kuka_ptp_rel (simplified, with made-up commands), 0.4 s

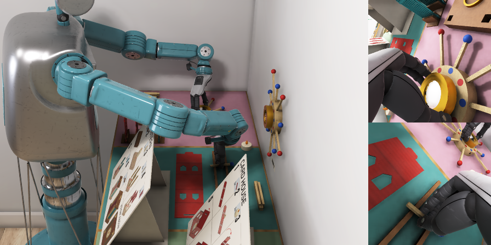R joints 88 48 -105 74 120 -52 -71, 522 -274 17, -2 -14 -99, 13 98 -14, 1, tips 15 38 125, 21 54 126, 4 54 126. L joints 71 2 -44 33 79 -90 -118, 571 53 39, 19 -18 -97, 67 74 0, 62, tips 15 -8 124, 21 -85 125, 3 -84 125. Torso joints 287. Base. Camera -50 -1600 1067, 27 81 -52, 95 -31 1

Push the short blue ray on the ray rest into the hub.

R: PTP_REL {A1 4.25, A2 1.15, A3 0.67, A4 4.25, A5 -1.89, A6 -1.23, A7 6.88}
R: GRIP(0.0)
L: PTP_REL {A1 0.01, A2 0.00, A3 0.01, A4 -0.06, A5 0.01, A6 0.00, A7 -0.05}
L: GRIP(47.1)
